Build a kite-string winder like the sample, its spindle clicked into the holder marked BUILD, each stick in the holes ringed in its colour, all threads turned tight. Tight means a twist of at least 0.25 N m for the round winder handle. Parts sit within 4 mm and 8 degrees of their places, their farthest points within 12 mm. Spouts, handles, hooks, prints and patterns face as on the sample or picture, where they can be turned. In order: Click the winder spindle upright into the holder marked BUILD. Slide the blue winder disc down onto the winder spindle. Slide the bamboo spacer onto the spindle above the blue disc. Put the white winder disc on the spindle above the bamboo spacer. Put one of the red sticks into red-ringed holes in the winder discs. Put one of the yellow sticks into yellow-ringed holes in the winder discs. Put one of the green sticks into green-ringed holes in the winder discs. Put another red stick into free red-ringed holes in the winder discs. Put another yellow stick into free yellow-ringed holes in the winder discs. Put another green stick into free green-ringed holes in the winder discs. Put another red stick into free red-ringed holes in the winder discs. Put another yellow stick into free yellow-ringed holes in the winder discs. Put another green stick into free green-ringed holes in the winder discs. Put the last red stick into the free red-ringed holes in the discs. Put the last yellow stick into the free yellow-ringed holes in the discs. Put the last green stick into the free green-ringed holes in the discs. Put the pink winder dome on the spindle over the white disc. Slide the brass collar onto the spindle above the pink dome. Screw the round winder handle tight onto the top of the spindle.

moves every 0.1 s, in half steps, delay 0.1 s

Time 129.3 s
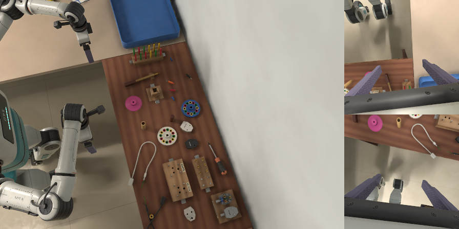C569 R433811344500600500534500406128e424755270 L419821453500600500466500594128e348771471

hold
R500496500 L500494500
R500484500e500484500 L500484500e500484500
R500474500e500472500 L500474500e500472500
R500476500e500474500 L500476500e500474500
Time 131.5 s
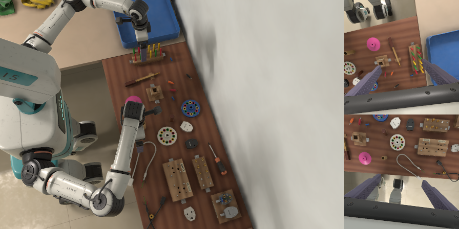C569 R487807344500600500521500402128e468751273 L488816455500600500479500598128e420767482

B527500491
B514500495
hold
hold
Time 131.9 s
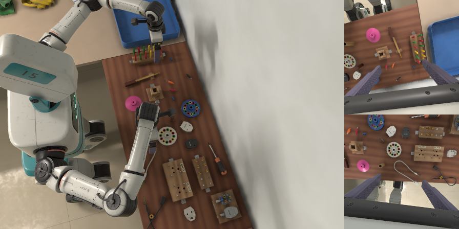C569 R495807344500600500519500402128e474751272 L497816454500600500481500598128e430767483

L498498500
hold
hold
hold
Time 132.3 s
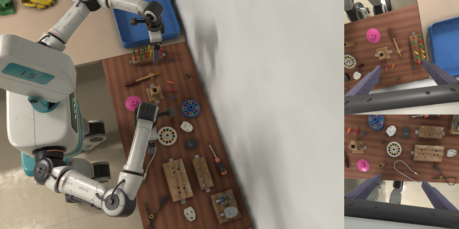C569 R494807344500600500519500402128e473751272 L496816454500600500481500598128e429767483

L494518496498498508460
L490540493495494516460
L485560489493490524460
L481570487490488530500
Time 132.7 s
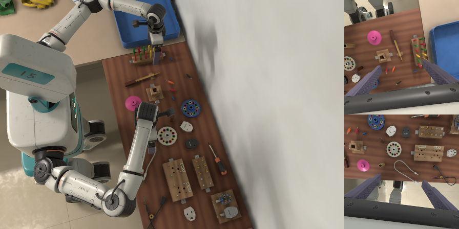C569 R494806344500600500519500402128e474751272 L495823453489599496477501597127e432770481

L481574485490488534460
L481576485490488534460
L479576483490488532460
L481574483490488530471
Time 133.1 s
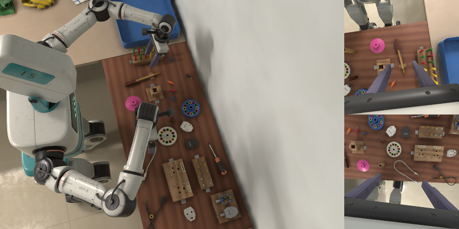C569 R494806344500600500519500402128e474751272 L490840449466593487467502595046e440779476

L479574485490488530500
L477576485490490530500
L475574485495492520500
L475568485497496510500
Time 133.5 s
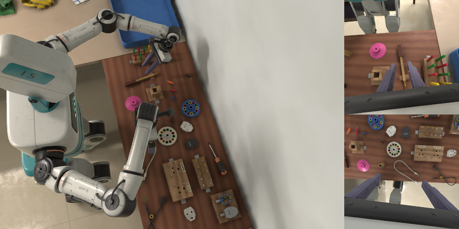C569 R494806344500600500519500402128e474751272 L486854446450584478461501592036e445787470

L477554489498498504500
L482538491
L490520495
hold
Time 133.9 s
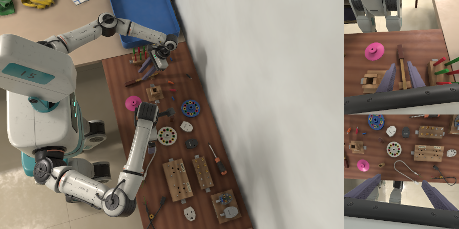C569 R494806344500600500519500402128e474751272 L481865444448582476459500591036e444794470

hold
hold
L492510498
L484522493
L480528493
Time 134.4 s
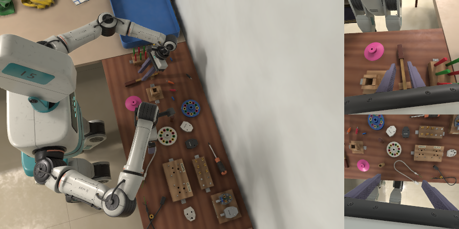C569 R494806344500600500519500402128e474751272 L481866444448582476459500591036e443794471

L482528493
L484526493e494504506
L488520493
L494508496
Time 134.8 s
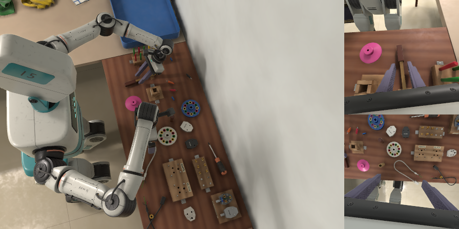C569 R494806344500600500519500402128e474751272 L476873442448582476459500591036e441796472

hold
hold
L500500500500500500464
hold
hold
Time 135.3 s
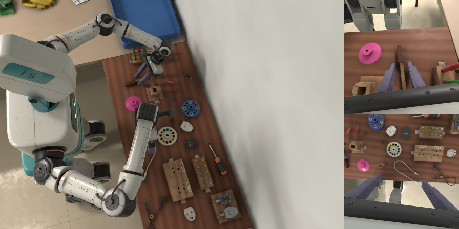C569 R494806344500600500519500402128e474751272 L476873441448582476459500591036e441796473

hold
hold
hold
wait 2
L500478500
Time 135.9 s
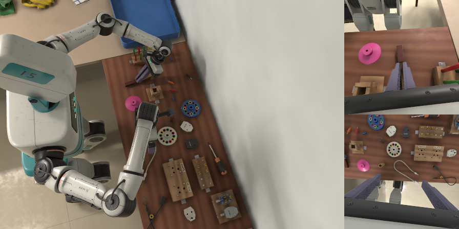C569 R494806344500600500519500402128e474751272 L476873441448582476459500591009e441796473

L500458500502498500500
L500444496504490502500
L499444490506478506500
L499456486510470509500
